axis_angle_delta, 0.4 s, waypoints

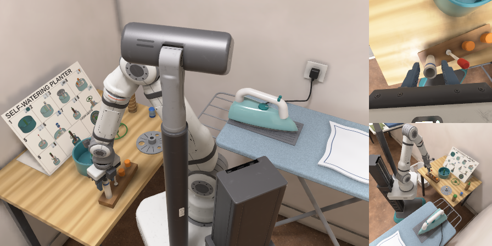R 306 275 106, 14 7 -99, 47 -88 1, 44. Base. Camera -537 329 1107, 68 -29 -67, -40 -91 -1

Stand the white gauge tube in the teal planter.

position: 0.0 0.0 -0.8; rotation: 0.76 0.64 -0.08 0.5
base: 0.0 0.0 0.0
